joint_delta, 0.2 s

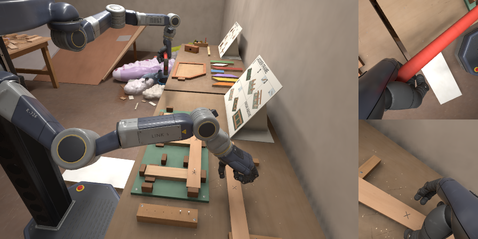R joints 10 66 -44 38 31 -58 19, 743 -156 78, 0 7 -100, 100 -2 0, 57, tips 15 11 124, 23 83 126, 6 82 125, -10 40 66, -21 39 60. L joints 68 98 -104 40 105 -104 -22, 357 571 192, -78 -18 -60, -61 1 80, 0, tips 35 -65 102, 20 -42 64, 5 -40 64, -10 -37 60, -22 -34 57. Torso joints 543. Base. Camera 604 -616 573, -7 83 -55, 99 10 3

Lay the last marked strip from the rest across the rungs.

R500500500501500500500501t500499500i500500500m500501500r500500500l500500500 L502499504495506498494500t500499500i500498498m500500498r499493493l499494490 B500500500
